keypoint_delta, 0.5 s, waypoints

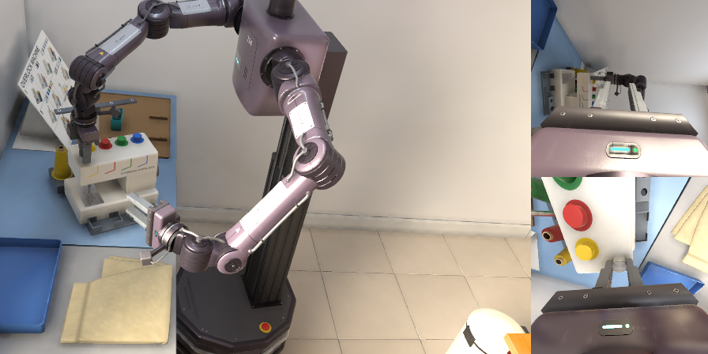R -347 1047 1331, 0 100 1, 54 1 -84, 25. L -150 903 991, -78 0 63, 0 -100 1, 32. Base. Camera 1282, 11 61 79, 98 -18 0

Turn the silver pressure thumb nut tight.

R499500500508500520495500481 L500500500 B500500500
